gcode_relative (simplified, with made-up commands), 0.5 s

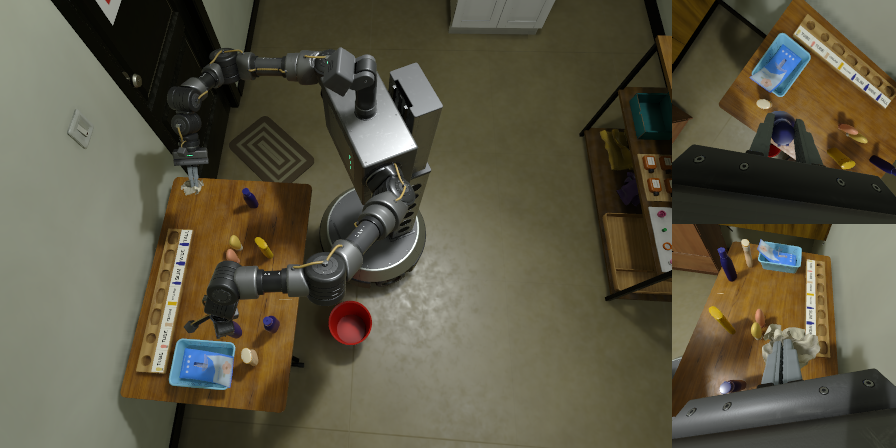R 647 -119 1017, 30 64 -71, 95 -18 24, 2. L 675 406 1092, 33 0 -95, -4 -100 -1, 27. Base. Camera 369 732 2344, -9 -36 -93, -93 36 -5

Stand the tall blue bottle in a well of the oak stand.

T1 G91 G1 X-0.4 Y-1.0 Z-0.2 A0.0 B0.0 C0.0 S0.4
T2 G91 G1 X-0.1 Y-0.6 Z-0.7 A0.0 B0.0 C0.0 S15.1
M100 (base) 0.0 0.0 -17.1
